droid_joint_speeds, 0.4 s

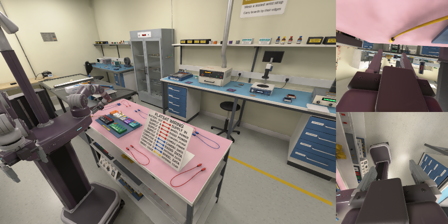R joints 19 -7 19 123 0 45 -19, 308 -273 298, 0 0 -100, 0 -100 0, 94. L joints 113 78 17 42 127 -77 139, -281 540 63, -61 -57 -56, 68 -73 1, 51. Torso joints 820. Base. Camera 1013 -444 773, -33 82 -47, 93 36 -3

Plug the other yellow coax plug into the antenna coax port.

[0.00, 0.00, 0.00, 0.00, 0.00, 0.00, 0.00, 0.00, 0.02, -0.07, 0.09, 0.09, -0.11, 0.13, 0.04, 0.74, 0.000, 0.000, 0.000, 0.000]
